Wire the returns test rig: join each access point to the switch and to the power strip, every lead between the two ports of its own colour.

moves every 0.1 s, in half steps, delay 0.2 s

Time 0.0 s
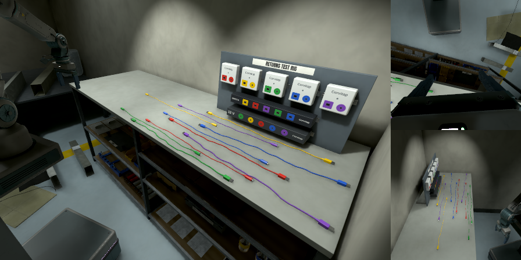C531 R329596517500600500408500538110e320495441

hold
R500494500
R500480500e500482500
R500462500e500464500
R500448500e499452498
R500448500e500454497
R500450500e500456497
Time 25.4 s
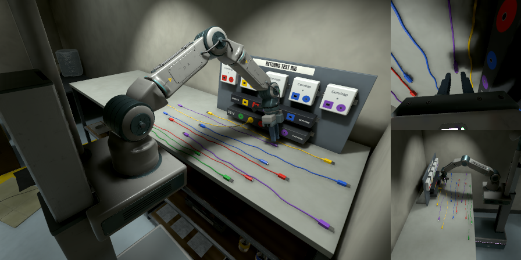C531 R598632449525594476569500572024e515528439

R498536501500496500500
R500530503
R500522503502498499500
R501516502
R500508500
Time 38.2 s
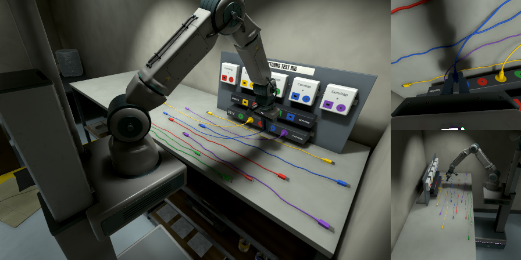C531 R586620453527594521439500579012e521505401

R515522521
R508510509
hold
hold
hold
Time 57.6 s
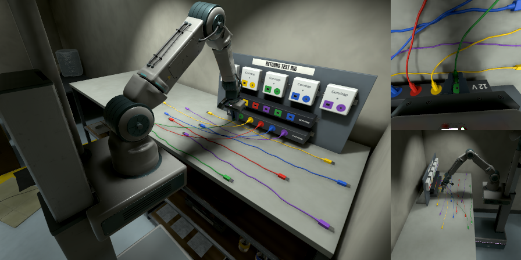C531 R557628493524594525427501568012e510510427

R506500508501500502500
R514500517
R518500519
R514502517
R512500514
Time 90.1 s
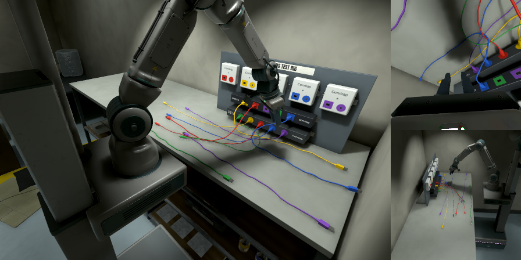C531 R588601429542591504489500599026e502490401

R520530363499544498500e527512482
R518536364499544498500e535518483
R520538365499544498500e542524485
R521544367500542500500e548532486
R520548368500542500500e554538483
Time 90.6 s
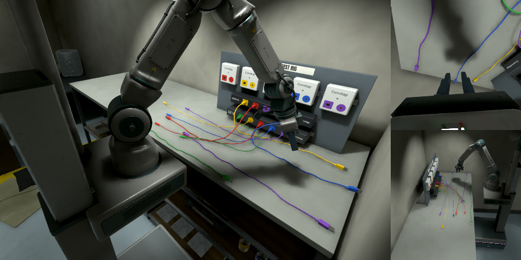C531 R593607395541591488528500596026e507492396

R518552370500542500500e556544479
R518552372499542498500e559548474
R519554380499540498500
R516554392500536500500
R511552420500526500500
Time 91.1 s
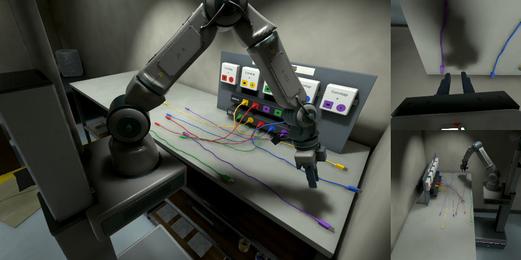C531 R598620362534591475560500580026e521502391

R505546454500514500500
R501532483
R500514497
R500502500499500498500
hold
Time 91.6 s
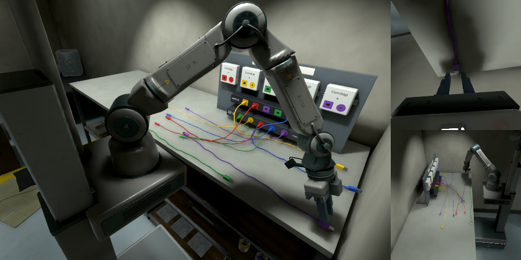C531 R601632345528591469575500566026e531513385

hold
R500516503
R501530504500500503500
R502536506
R503528503
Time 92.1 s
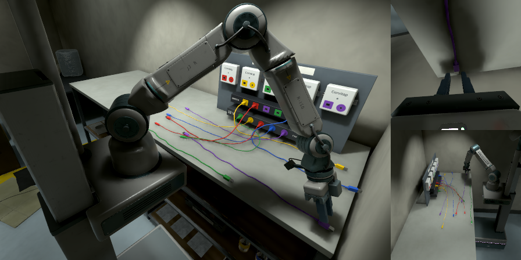C531 R601633345529590468575499566026e532513386

R498520501
R500514500
R501510502
hold
hold
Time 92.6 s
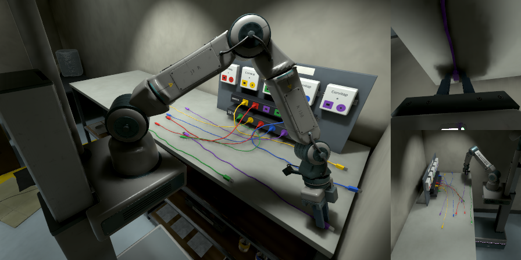C531 R601639345528591468575501566026e535518387

R500502500
R500506500
hold
hold
R500506500500500500474
hold
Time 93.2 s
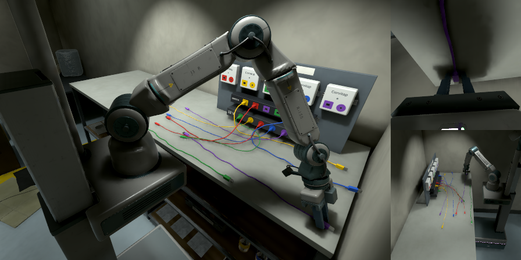C531 R601640345528591468575500566026e535519387

hold
hold
R497502500
R498484507500498503500
R500464521500494503500
R505450561500482500500
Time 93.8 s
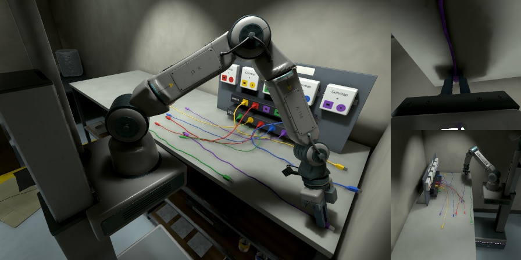C531 R602640346528591468575500566014e535519387

R506454603500468500500
R508460630500460500500
R509464634500460500500
R510464633500460500500
R507466633501460502500
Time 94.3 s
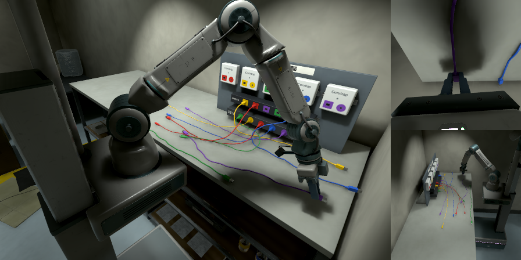C531 R603629367534591475558501581014e528510394

R502464632501458502500
R499464632502456499500
R493462634502454499500
R490462634500454500500
R486460632501452502500
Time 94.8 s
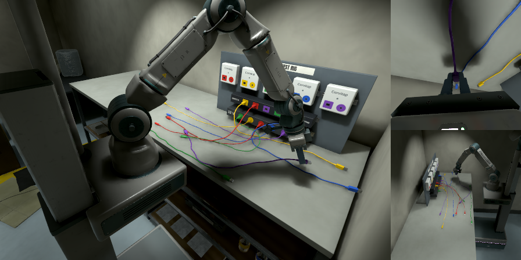C531 R603620400541591489525500597014e520504401

R479460630501450502500
R474460630503448500500
R466464631500446500500
R459470629500444500500e496492485
R451476625501444502500
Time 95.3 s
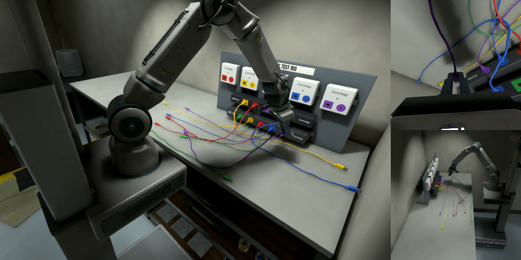C531 R597610433541591507483500598014e514499402

R446480619503444500500
R443486616503444500500
R454500610500448500500
R470512601500458500500
R495520572500474500500
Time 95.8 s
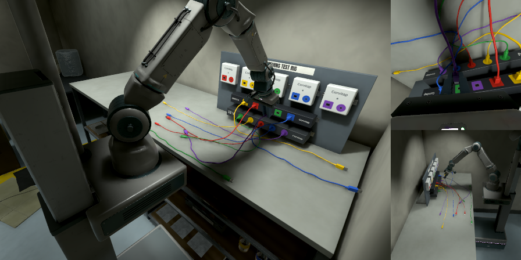C531 R585605463533591526439500579014e514498400

R509522542
R512514514
hold
hold
hold
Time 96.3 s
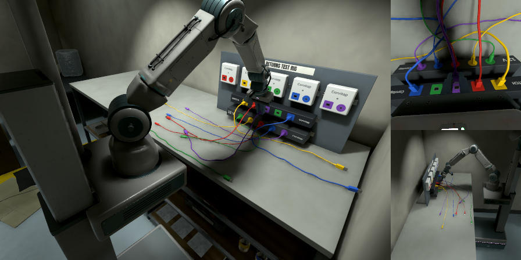C531 R584609476529591531427500568014e520505404

hold
R509500508
R516498516
R518500519
R516500516
R513500512
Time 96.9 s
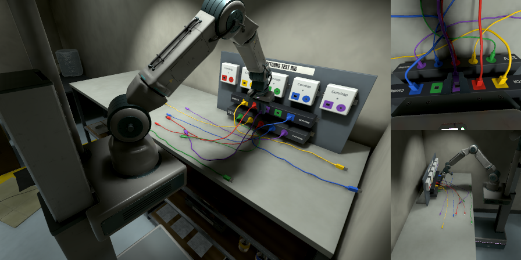C531 R585609477529591531427500568014e520506405

R513498512
R512500514
R514500514
R514500514
R516500516502500499500
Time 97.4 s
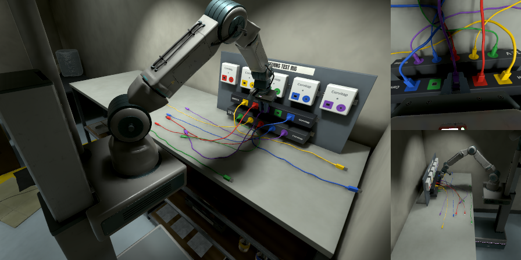C531 R588609480529591531427500568014e522509407

R518502519
R522502520
hold
hold
R511500509
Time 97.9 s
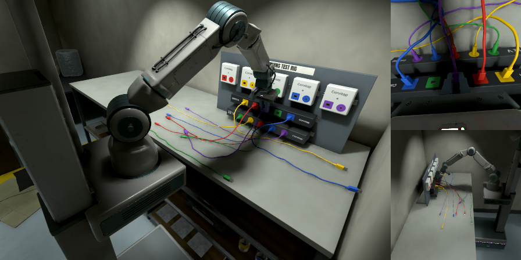C531 R590609482528591530427500568014e524511408

R507500505
R503500500
R500500497
R497500497
hold
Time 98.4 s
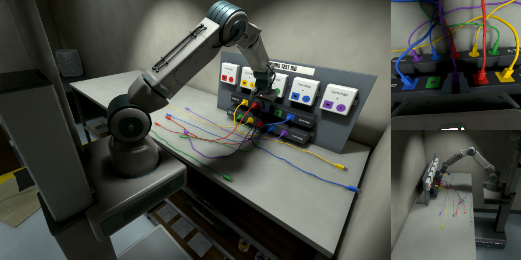C531 R590609482528591531427500568014e523511408

hold
R499500498500500500523
hold
hold
hold
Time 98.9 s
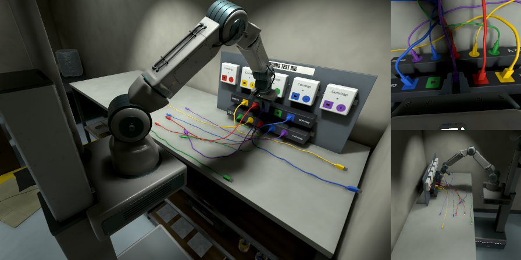C531 R590609482529590531427500568029e523510408

R499496498
R492482491500502500500
R485470479500508500500
R466476450500524500500
R450494425500542500500
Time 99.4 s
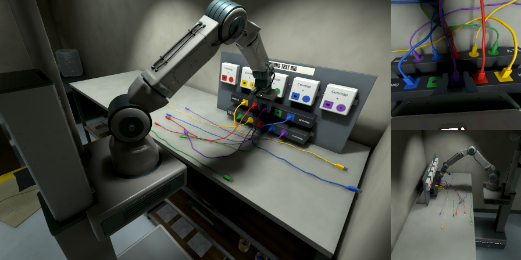C531 R589607481529590531428500569037e522509407

R441510411500554500500
R442518410500556500500
R444524412498558501500
R445524410498558501500
R445524413498556501500
